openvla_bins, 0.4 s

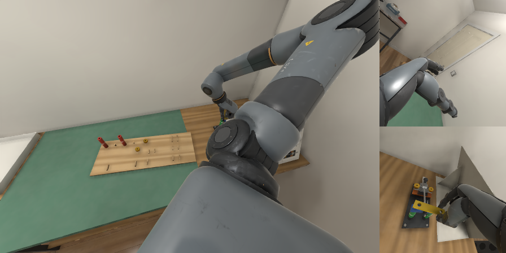R 195 -51 679, -1 61 79, 98 16 -11, 3, tips 17 32 124, 25 60 125, 6 45 63, -14 43 57. L -516 140 49, -25 -70 66, 96 -26 9, 96, tips 17 13 122, 29 -106 123, 6 -107 125, -18 -107 121. Base. Head -57 48. Camera 1478, 0 -67 -74

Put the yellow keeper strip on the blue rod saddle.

142 130 136 112 123 117 0 128 128 128 128 128 128 128 128 128 128 128 128 128 128 128 128 128 128 255 128 128 128 128 128 128 128 128 128 128 128 128 128 128 128 128 128
